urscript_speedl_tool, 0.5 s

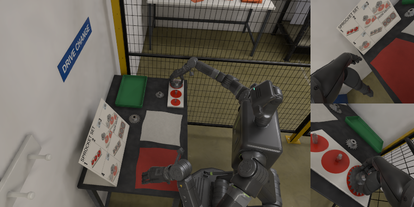R 183 1187 1281, 0 100 0, -100 0 -2, 54, tips 15 12 124, 21 80 126, 4 82 125, -12 81 122, -27 80 109. L 19 1044 437, 0 100 0, 97 0 -26, 96, tips 15 12 123, 21 -106 124, 4 -106 125, -13 -107 122, -28 -104 102. Base. Camera 2073, 1 75 67, 100 -1 0

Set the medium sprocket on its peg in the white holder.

speedl(in_tool([-0.001, 0.002, -0.053, 0.00, 0.00, 0.00]), a=5) # right
rq_move(112) # right
set_thumb([0.000, 0.002, 0.000]) # right
set_index([0.000, 0.000, 0.000]) # right
set_middle([0.002, -0.001, 0.000]) # right
set_ring([0.000, 0.000, 0.000]) # right
set_little([-0.001, 0.006, 0.000]) # right
speedl(in_tool([0.000, 0.000, 0.000, 0.00, 0.00, 0.00]), a=5) # left
rq_move(0) # left
set_thumb([0.000, 0.000, 0.000]) # left
set_index([0.000, 0.000, 0.000]) # left
set_middle([0.000, 0.000, 0.000]) # left
set_ring([0.000, 0.000, 0.000]) # left
set_little([0.000, 0.000, 0.000]) # left
set_base([0.000, 0.000, 0.000])
